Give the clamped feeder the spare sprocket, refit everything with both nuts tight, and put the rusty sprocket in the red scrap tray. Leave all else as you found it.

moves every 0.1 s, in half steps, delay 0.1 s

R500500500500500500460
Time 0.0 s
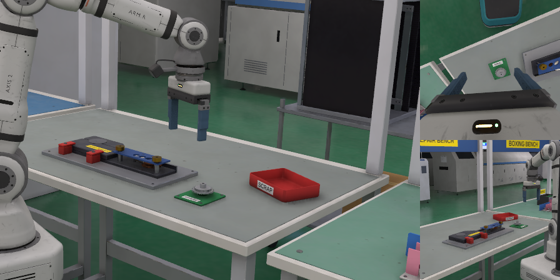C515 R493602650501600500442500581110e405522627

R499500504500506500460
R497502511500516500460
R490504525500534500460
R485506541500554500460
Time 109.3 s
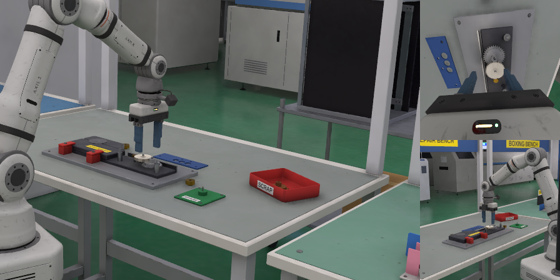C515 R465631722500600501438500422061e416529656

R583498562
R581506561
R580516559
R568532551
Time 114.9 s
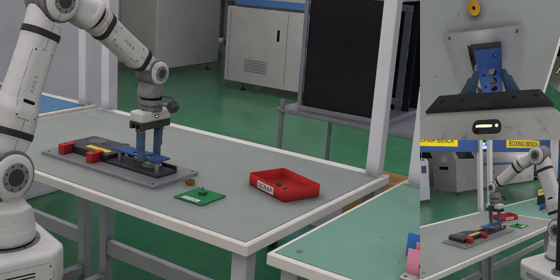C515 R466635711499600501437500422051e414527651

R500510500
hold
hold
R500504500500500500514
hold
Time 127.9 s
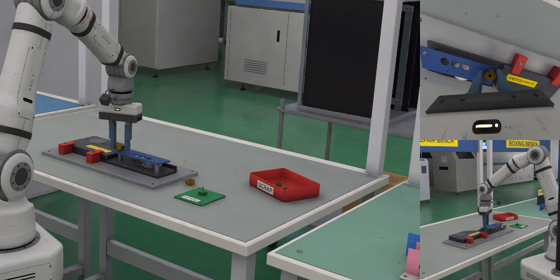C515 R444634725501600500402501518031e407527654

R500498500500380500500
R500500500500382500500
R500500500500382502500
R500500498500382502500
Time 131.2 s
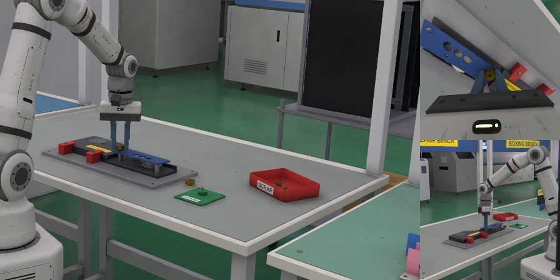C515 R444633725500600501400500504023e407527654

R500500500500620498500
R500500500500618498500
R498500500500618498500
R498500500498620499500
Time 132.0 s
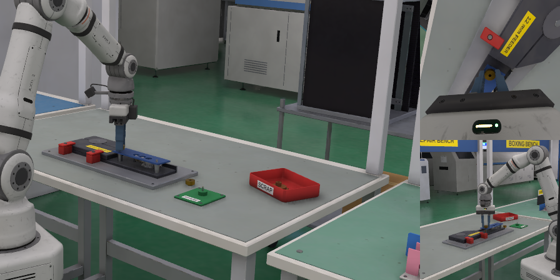C515 R444634725501600500513500599023e407527654

R498500500498620500500
R498500500500620500500
R498500500500620500500
R498500500500618500500
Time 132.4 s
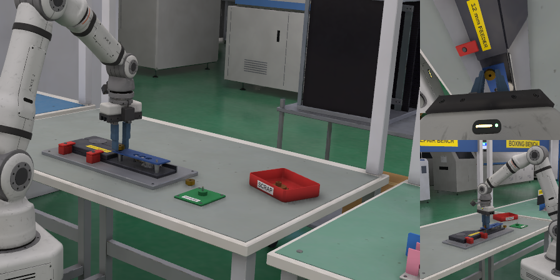C515 R444634725500600500582500557023e407527654

R498500500498610500500
R499500502498594500500
R499500502500564500510
R499500502500532500508
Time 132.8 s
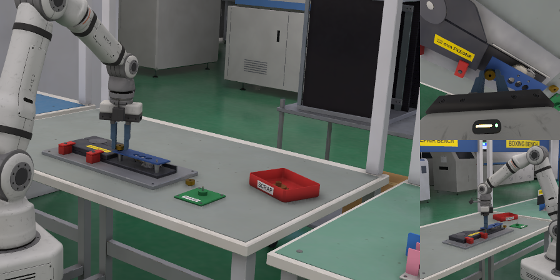C515 R444634725499600499599501485023e407527654

hold
hold
hold
hold
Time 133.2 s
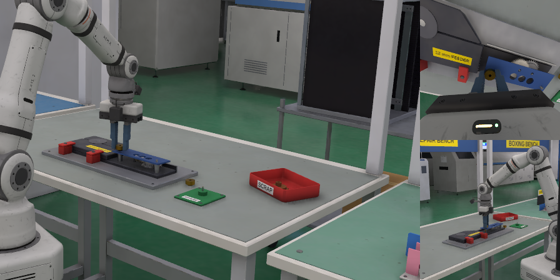C515 R444634725499600500596501471028e407527654

hold
hold
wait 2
R500498498500472500500
R500498498500440500500
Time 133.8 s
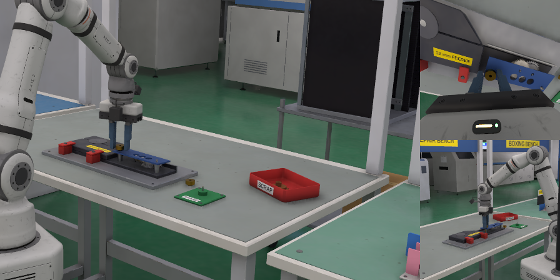C515 R444634725499600500596501471031e407527655

R500500500500410500500
R500500500500392500500
R500500500500382500500
R500500500500380502500
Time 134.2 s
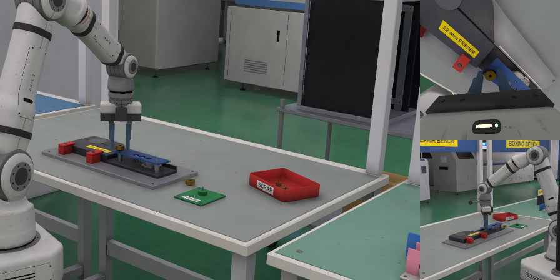C515 R444634725500600499597500526031e407527655

R500500500500380502500
R502500500500382502500
R500498500500382500500
R500500500500382500500
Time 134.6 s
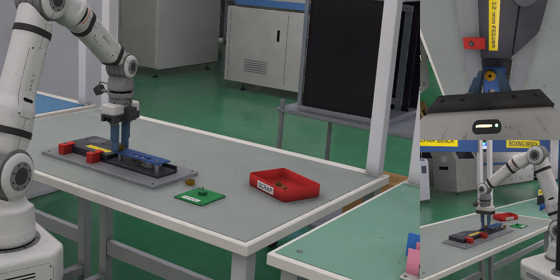C515 R444634725500600499546501589031e407527654

R500500500500380502500
R500500500500380502500
R500498500500380502500
R500500500500380500500
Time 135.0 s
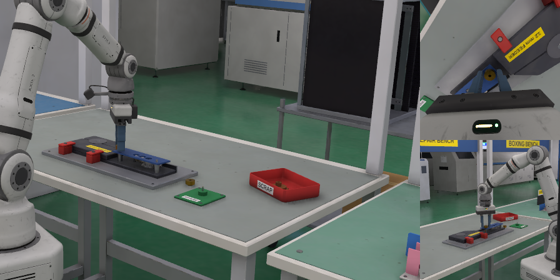C515 R444634725501600500465500594031e407527654

R500500500500382500500
R500500500500382502500
R500498500500380502500
R500500500500380502500
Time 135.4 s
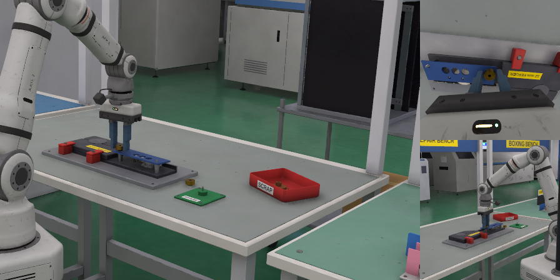C515 R444634725501600500407500538031e407527654

R500500500502380500500
R500500500502382500500
R500498498500382500500
R500500500500382500500
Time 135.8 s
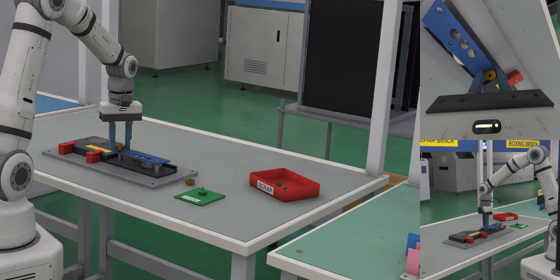C515 R444634725500600501410501457031e407527654

R500500500500380502500
R500500500500380502500
R500500500500380500500
R500500500500384500500
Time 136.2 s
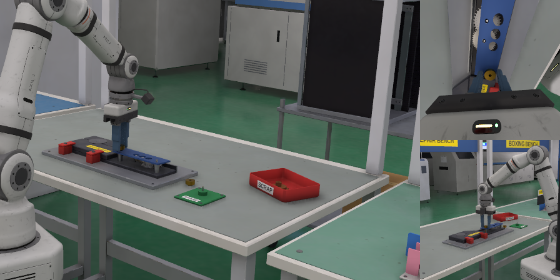C515 R444634725499600500471500404031e407527654

R500500498500398500500
R500500500500420502500
R500500500502452501500
hold
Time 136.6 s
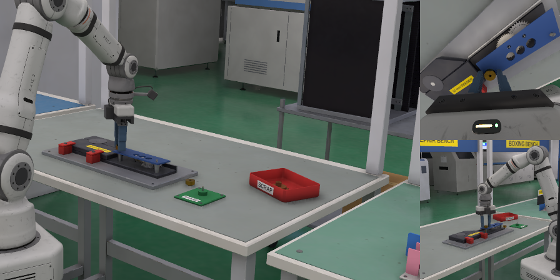C515 R444634725499600500545500411031e407527655

hold
R498498500500502498481
hold
R500500500500500500500
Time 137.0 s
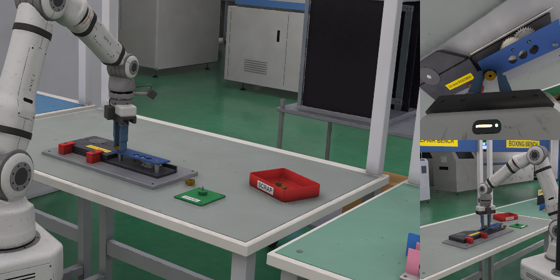C515 R444634725500600500548500412028e407527654

R500500500
R498500500500504500500
R498500500500528500500
R498500500500558500500
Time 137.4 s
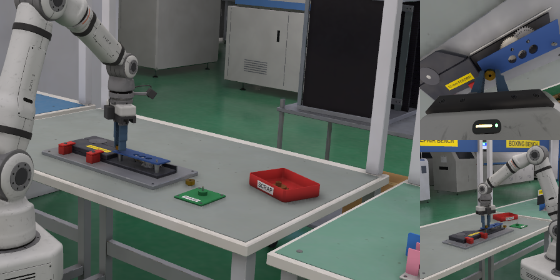C515 R444634725500600500547500412023e407527654

R498500500500588500500
R500500500500608500500
R500500500500618500500
R500500500500620500500
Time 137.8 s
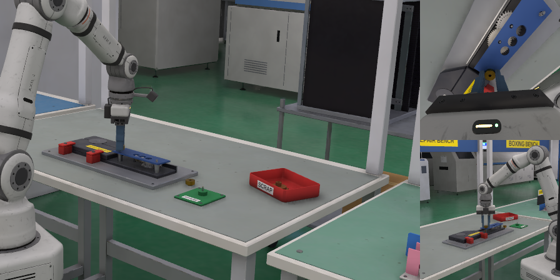C515 R444634725499600501495501400023e407527654

R500500500500620500500
R500500500498620500500
R500500500498620500500
R500500500498620499500
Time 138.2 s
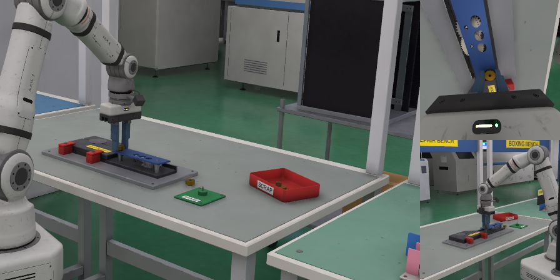C515 R444634725500600501423501437023e407527654

R500500500498620499500
R500500500498620500500
R500500500500618500500
R500500500500618500500
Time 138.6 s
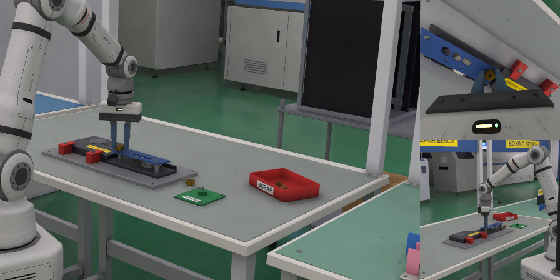C515 R444634725501600501403500525023e407527654

R500500500500620500500
R500500500498620499500
R500500500498620499500
R500500500498620499500
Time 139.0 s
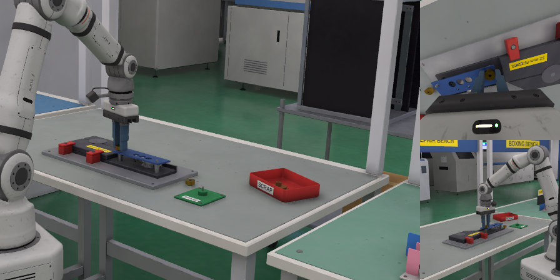C515 R444634725501600500444500583023e407527654

R498500500500620498500
R498500500500618498500
R498500500498618499500
R498500500498620500500
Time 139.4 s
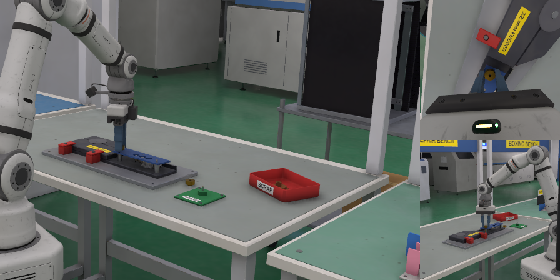C515 R444634725501600500524500597023e407527654

R498500500498620500500
R498500500498620500500
R498500500498618500500
R498500500498616500500
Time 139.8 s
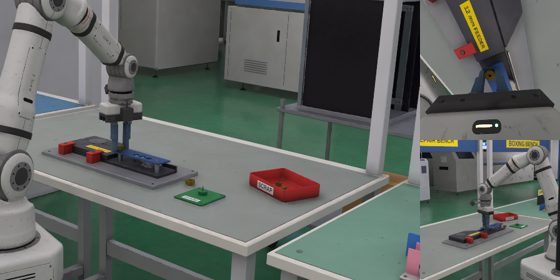C515 R444634725500600500588500548023e407527654

R498500500498602500500
R498500500498582500510
R498500500498548500508
hold
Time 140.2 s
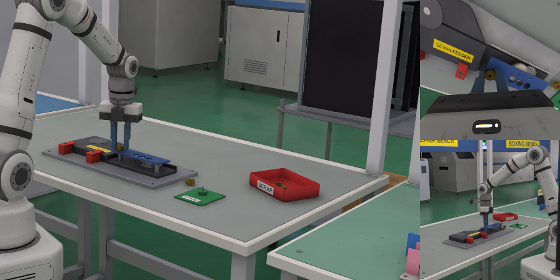C515 R444634725499600500598501479023e407527654

hold
hold
hold
R500500500500468500500
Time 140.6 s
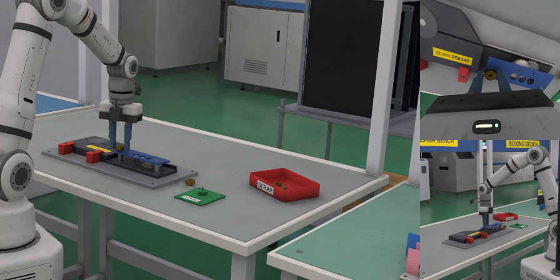C515 R444634725499600499596501472031e407527655

R500500500502436500500
R500500500502406500500
R500500500500392500500
R500500500500382500500
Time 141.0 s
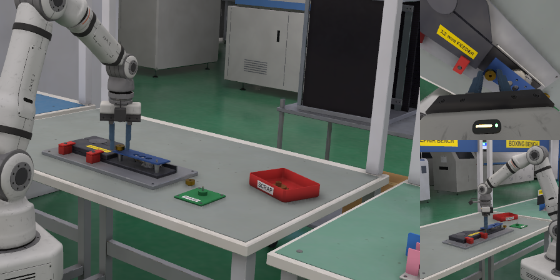C515 R444634725500600500598500519031e407527654

R500500500500380502500
R500498500500380502500
R502498500500382500500
R500500500500382500500
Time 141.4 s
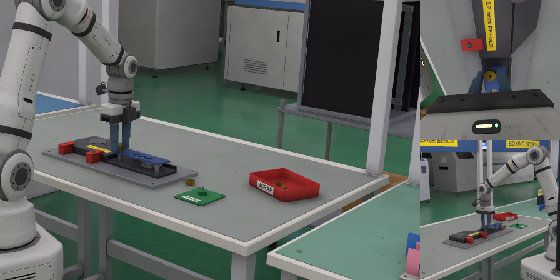C515 R444634725500600499553500585031e407527655

R500500498500380500500
R500500500500380502500
R500500500500380502500
R500500500500382502500
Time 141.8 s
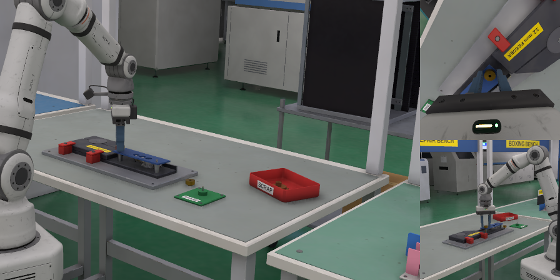C515 R444634725501600500473500596031e407527654

R500500500500382500500
R500498500500382500500
R500498500500380500500
R500500500500380502500
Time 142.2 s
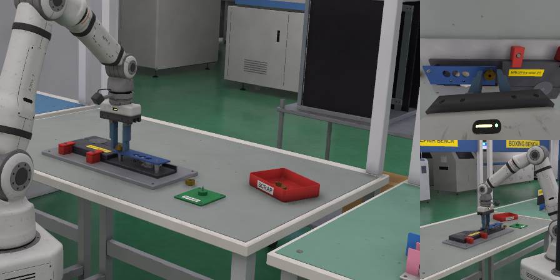C515 R444634725501600500406501535031e407527654

R500500500500380502500
R500500500500382500500
R500500500502382500500
R500500500500380502500
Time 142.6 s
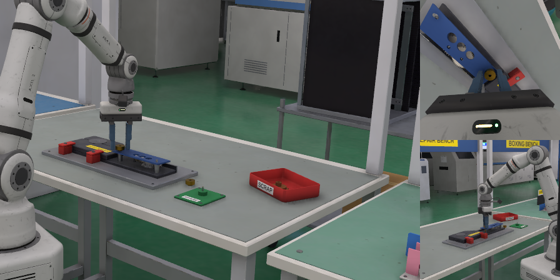C515 R444634725500600501407500465031e407527654

R500500500500382502500
R500500500500396500500
R500500498502416500500
R500498500500450500500
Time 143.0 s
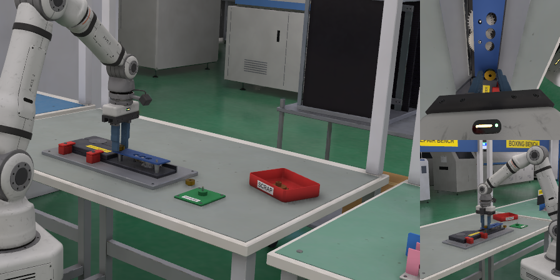C515 R444634725500600500457500410031e407527654

R500498500500480500500
R500500500500496500500
R500500500500500500481
R500500500
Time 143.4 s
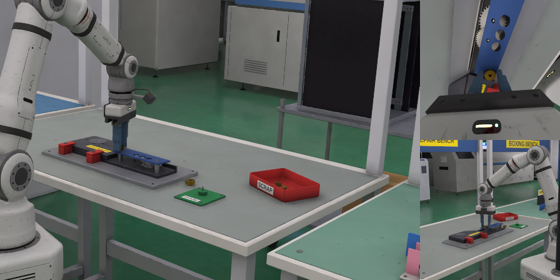C515 R444634725499600501472500404031e407527654

hold
hold
R500500500500506500500
R500500500500530500500
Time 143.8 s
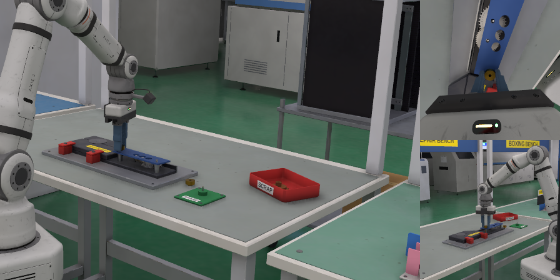C515 R444634725499600500471500404023e407527654

R500500500500562500500
R500500500500592500500
R500500500500610498500
R500500500500616498500
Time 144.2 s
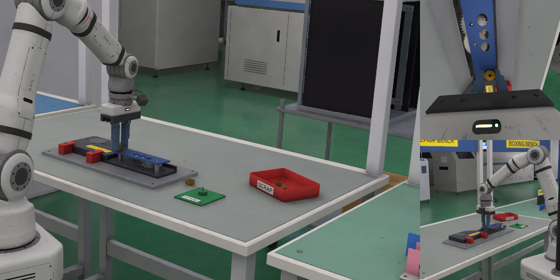C515 R444634725499600501431500428023e407527654

R500500500500618498500
R500500500500620498500
R500500500500620498500
R500500500498620499500
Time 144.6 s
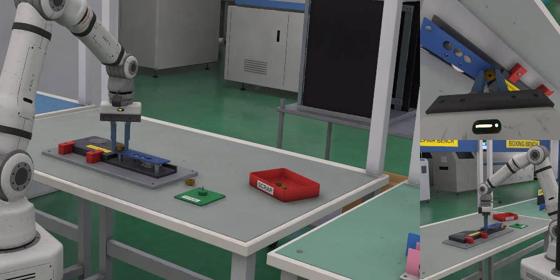C515 R444634725500600501400500502023e407527654

R500500500498618499500
R500500500498618499500
R500500500500620498500
R500500500500620498500
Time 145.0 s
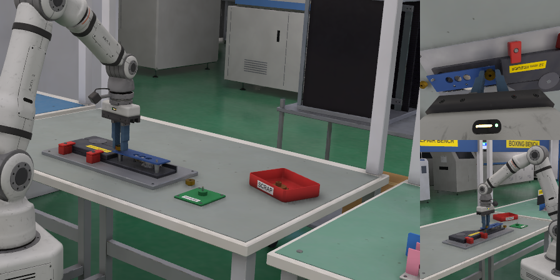C515 R444634725500600500434500575023e407527654

R498500500498620499500
R498500500498620499500
R498500500498620499500
R498500500498618499500
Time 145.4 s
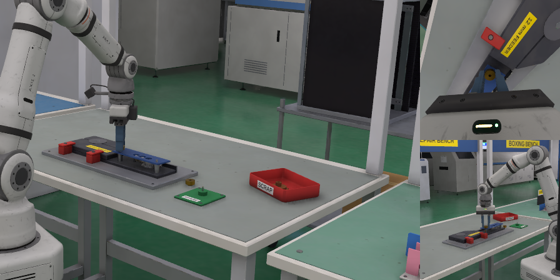C515 R444634725501600500511500599023e407527654

R498500500498618500500
R498500500498620500500
R498500500500620500500
R498500500498620500500
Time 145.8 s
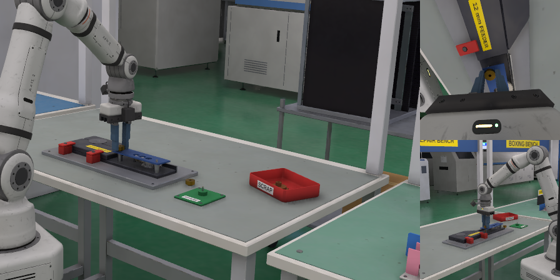C515 R444634725500600500587500550023e407527654

R498500500498616500500
R498500500498604500500
R498500500500586500510
R498500500500552500508
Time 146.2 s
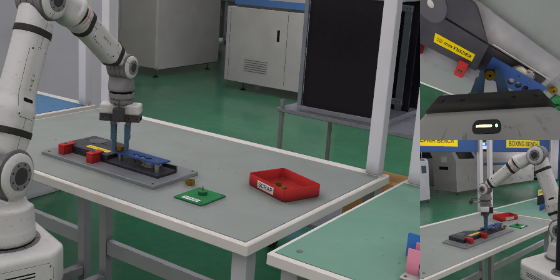C515 R444634725499600500599501487023e407527655

hold
hold
hold
hold
R500500500500470500500
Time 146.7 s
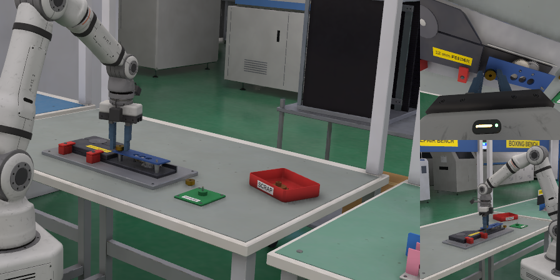C515 R444634725499600500596501472031e407527654

R500500500500436500500
R500500500500406500500
R500498500500390500500
R500498500500382500500
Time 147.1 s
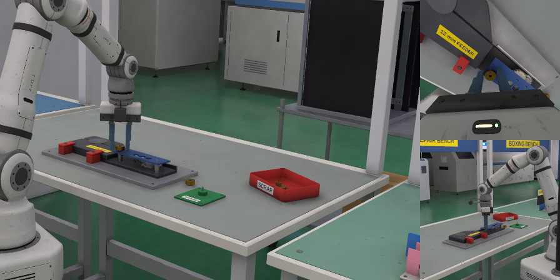C515 R444634725500600499598500518031e407527655

R500500500500382500500
R500500500500382502500
R500500500500380502500
R502500500500380502500
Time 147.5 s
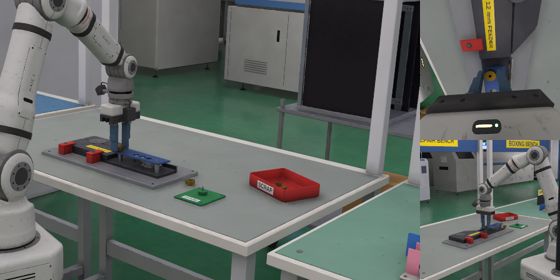C515 R444634725500600499544500590031e407527655

R500500500500380500500
R500500500500382500500
R500500500500380500500
R500500500500380502500
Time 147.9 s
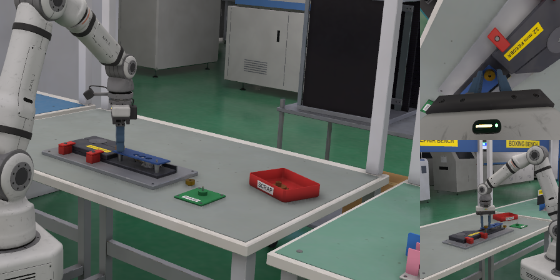C515 R444634725501600500463501593031e407527654

R500498500500380502500
R500498500500382502500
R500500500500382500500
R500500500500382500500
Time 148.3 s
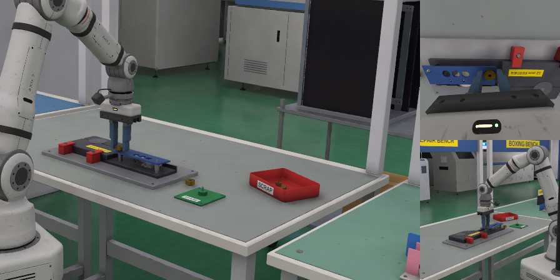C515 R444634725500600500411500545031e407527654

R500500500500380500500
R500498500502380501500
R500500500500380502500
R500500500500382502500
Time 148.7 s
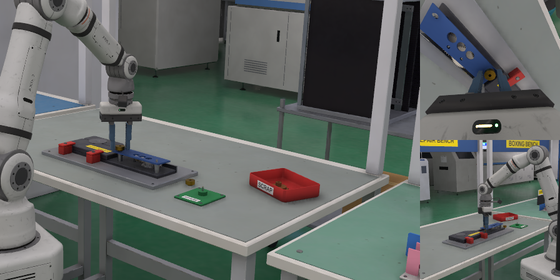C515 R444634725500600501407500464031e407527654

R500500500500384500500
R500500500502396500500
R500500498500414500500
R500500500500448500500
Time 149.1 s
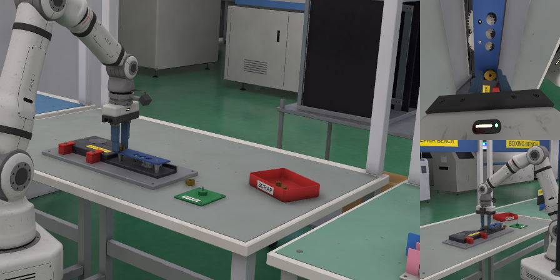C515 R444634725500600501457501410031e407527654

hold
hold
R500498498500500500481
hold
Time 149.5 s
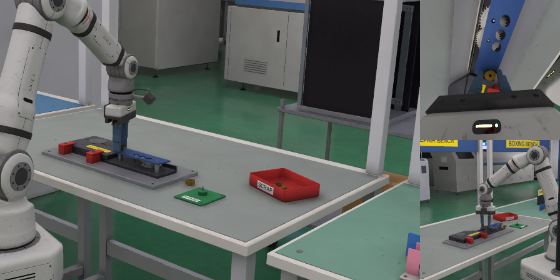C515 R444634725500600500472500404031e407527654

R500500500
hold
R500500500500506500500
R500500500500530500500
